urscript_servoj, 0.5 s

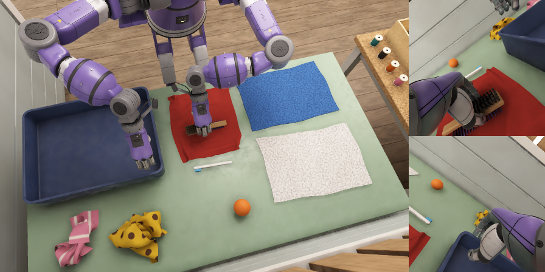R joints 140 57 -122 110 62 -52 66, 564 -239 148, 0 0 -100, 100 -1 0, 31, tips 15 24 125, 21 70 126, 4 70 125, -12 70 121. L joints 105 18 -103 114 35 -87 102, 456 -36 37, 0 0 -100, -100 1 0, 32, tips 15 -24 124, 21 -70 125, 5 -71 125, -13 -65 121. Torso joints 406. Base. Camera 883 -133 1040, -36 10 -93, 25 97 1
servoj([2.4373, 0.9942, -2.1329, 1.9117, 1.0766, -0.9118, 1.1438]) # right
rq_move(173) # right
set_thumb([0.015, 0.024, 0.125]) # right
set_index([0.021, 0.070, 0.126]) # right
set_middle([0.004, 0.070, 0.125]) # right
set_ring([-0.012, 0.070, 0.121]) # right
servoj([1.8289, 0.3193, -1.7915, 1.9869, 0.6026, -1.5164, 1.7880]) # left
rq_move(171) # left
set_thumb([0.015, -0.024, 0.124]) # left
set_index([0.021, -0.070, 0.125]) # left
set_middle([0.005, -0.071, 0.125]) # left
set_ring([-0.013, -0.065, 0.121]) # left
set_torso([0.406])
set_base([0.000, 0.000, 0.0000])

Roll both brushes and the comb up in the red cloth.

set_thumb([0.015, 0.024, 0.124]) # right
rq_move(160) # left
set_thumb([0.015, -0.021, 0.124]) # left
set_index([0.021, -0.072, 0.126]) # left
set_middle([0.005, -0.073, 0.125]) # left
set_ring([-0.013, -0.068, 0.121]) # left
